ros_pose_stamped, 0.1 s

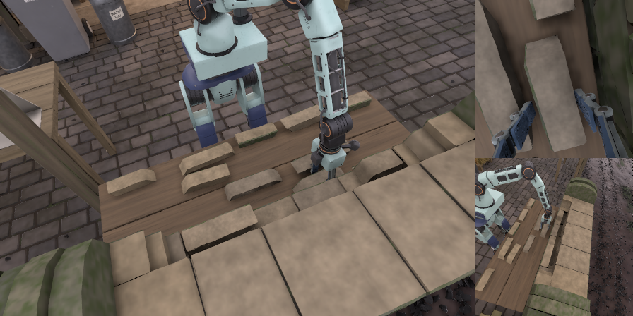R 514 181 43, 0 0 -100, 100 4 0, 71. Base. Camera 918 -203 919, -57 13 -81, 36 93 -10
pose: {position: {x: 0.5135, y: 0.1806, z: 0.0426}, orientation: {x: -0.693, y: -0.720, z: -0.002, w: 0.001}}
gripper: {position: 0.0711}
base: {forward: 0.0000, left: 0.0000, turn_left: 0.000}

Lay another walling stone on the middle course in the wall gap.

pose: {position: {x: 0.5129, y: 0.1804, z: 0.0427}, orientation: {x: -0.693, y: -0.721, z: -0.002, w: 0.000}}
gripper: {position: 0.0454}
base: {forward: 0.0001, left: 0.0000, turn_left: 0.000}
